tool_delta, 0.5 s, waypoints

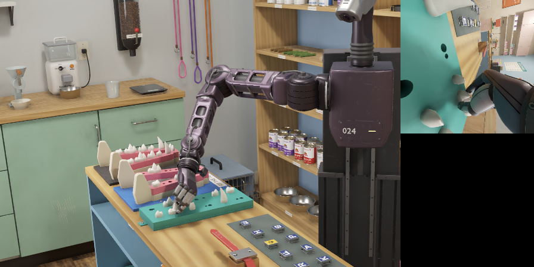R -103 674 1599, -58 77 -27, 42 0 -91, 7, tips 13 25 105, 13 52 106, 5 37 62, -8 34 55, -18 33 49. Base. Camera 712, -1 27 96, 100 5 0

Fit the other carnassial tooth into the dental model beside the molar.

R478498473500500500493t500507498i501492498m500500496r500500497l500501497 B500500500
